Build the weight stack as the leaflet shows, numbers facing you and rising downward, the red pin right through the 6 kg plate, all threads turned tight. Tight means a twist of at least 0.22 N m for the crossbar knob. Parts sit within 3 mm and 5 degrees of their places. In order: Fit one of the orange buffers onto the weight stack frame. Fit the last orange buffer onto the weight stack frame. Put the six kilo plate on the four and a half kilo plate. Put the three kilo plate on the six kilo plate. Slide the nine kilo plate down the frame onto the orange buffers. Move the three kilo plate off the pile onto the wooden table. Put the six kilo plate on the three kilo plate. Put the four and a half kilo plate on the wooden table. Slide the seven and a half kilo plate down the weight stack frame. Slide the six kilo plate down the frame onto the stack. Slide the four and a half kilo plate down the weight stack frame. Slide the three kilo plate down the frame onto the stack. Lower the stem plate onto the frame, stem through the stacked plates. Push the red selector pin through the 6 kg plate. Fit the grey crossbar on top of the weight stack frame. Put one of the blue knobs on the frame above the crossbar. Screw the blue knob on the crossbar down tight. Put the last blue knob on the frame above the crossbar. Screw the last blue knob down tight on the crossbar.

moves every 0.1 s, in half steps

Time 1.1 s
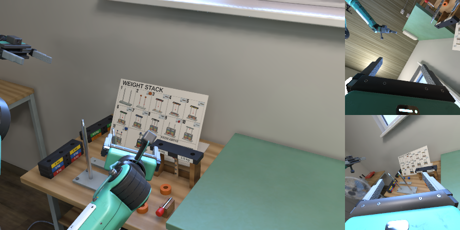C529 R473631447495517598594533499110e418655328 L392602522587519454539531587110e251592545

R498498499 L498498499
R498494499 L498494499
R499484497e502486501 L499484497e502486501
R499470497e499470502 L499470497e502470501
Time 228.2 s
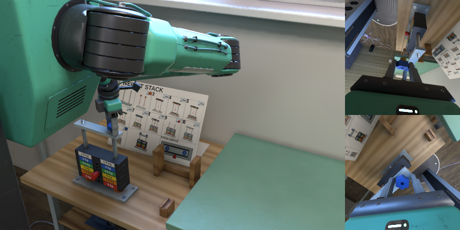C529 R447663517500600501552500415048e531586484 L405650524556577468550500587035e307633482

R501498496500390500500e495458521
R501498496500388500500
R502498497500388500500
R502498497499390502500
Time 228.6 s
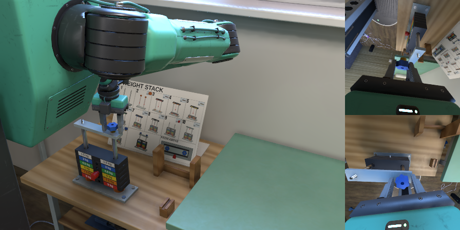C529 R447663517500600500598500481048e530577488 L405650524556577468550500587035e307633482

R501498498499388502500e490462518
R499498497502388501500
R501498496502396501500
R501500496500434500500
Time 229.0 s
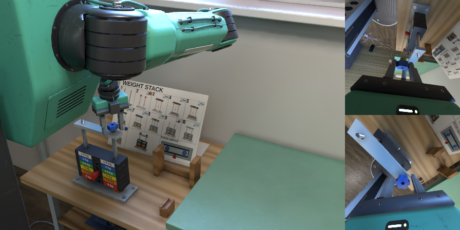C529 R447663517499600500584501555048e528570491 L405650524556577468550500587035e307633482

R501498498500476500500
R502498497500496500500
R502498497
R499500497500508500460
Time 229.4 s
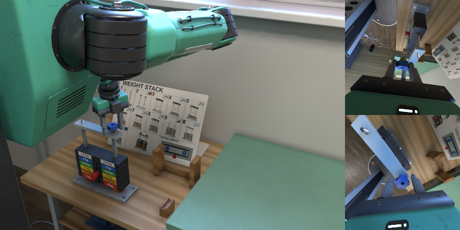C529 R447663517500600500581501558048e527569491 L405650524556577468550500587035e307633482

R499500497500546500460
R499498497500588500460
R501498498500608500500e509528487
R502498497500612500500
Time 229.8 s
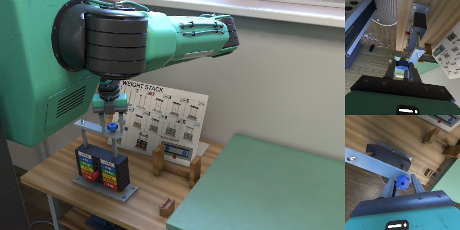C529 R447663517499600500600501498048e529574489 L405650524556577468550500587035e307633482

R501498498501612498500
R499498497500612500462
R499498497500612500500
R499498497500612500500
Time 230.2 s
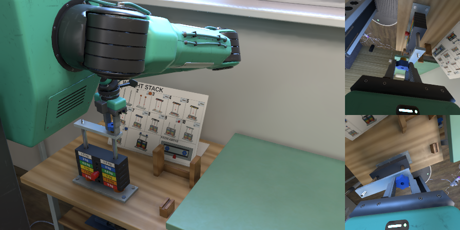C529 R447663517500600500566500425034e531582485 L405650524556577468550500587035e307633482

R499498497500614500500e502538482
R499498497500614500500
R499498497500610500500
R499498497500610500500
